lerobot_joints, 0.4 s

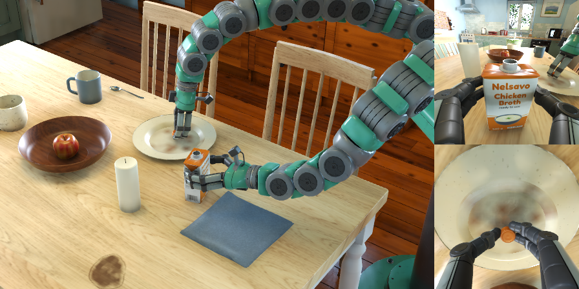R joints 1 24 -3 7 2 23 -89, 869 -173 32, 20 1 -98, -5 100 0, 15, tips 0 -17 145, 12 12 145, -12 19 146. L joints -10 20 22 23 103 18 -75, 852 100 87, 78 -61 -17, -61 -79 0, 72, tips 0 48 146, 12 -42 147, -12 -41 147. Camera 1045 1355 1011, -16 -82 -56, -98 19 0
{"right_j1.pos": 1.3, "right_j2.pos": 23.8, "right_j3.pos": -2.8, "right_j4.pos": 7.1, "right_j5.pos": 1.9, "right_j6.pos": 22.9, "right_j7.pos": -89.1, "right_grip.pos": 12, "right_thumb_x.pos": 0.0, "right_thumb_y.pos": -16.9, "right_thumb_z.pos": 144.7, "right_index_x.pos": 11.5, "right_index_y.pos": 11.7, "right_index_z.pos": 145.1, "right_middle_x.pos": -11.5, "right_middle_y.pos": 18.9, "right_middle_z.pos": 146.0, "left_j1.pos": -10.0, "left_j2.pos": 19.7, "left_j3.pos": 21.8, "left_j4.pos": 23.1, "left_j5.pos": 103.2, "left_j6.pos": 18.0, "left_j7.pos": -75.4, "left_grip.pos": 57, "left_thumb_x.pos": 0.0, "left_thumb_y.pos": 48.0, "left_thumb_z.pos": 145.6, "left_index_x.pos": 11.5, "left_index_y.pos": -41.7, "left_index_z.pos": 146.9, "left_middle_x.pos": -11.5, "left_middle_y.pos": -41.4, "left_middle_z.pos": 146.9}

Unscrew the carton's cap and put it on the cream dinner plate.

{"right_j1.pos": 1.4, "right_j2.pos": 23.9, "right_j3.pos": -2.9, "right_j4.pos": 7.3, "right_j5.pos": 1.9, "right_j6.pos": 22.5, "right_j7.pos": -89.1, "right_grip.pos": 0, "right_thumb_x.pos": 0.0, "right_thumb_y.pos": -1.3, "right_thumb_z.pos": 138.3, "right_index_x.pos": 11.5, "right_index_y.pos": 6.1, "right_index_z.pos": 142.8, "right_middle_x.pos": -11.5, "right_middle_y.pos": 0.0, "right_middle_z.pos": 138.1, "left_j1.pos": -10.1, "left_j2.pos": 19.7, "left_j3.pos": 21.8, "left_j4.pos": 23.1, "left_j5.pos": 103.2, "left_j6.pos": 18.0, "left_j7.pos": -75.4, "left_grip.pos": 83, "left_thumb_x.pos": 0.0, "left_thumb_y.pos": 65.3, "left_thumb_z.pos": 145.6, "left_index_x.pos": 11.5, "left_index_y.pos": -59.6, "left_index_z.pos": 147.0, "left_middle_x.pos": -11.5, "left_middle_y.pos": -60.3, "left_middle_z.pos": 147.0}
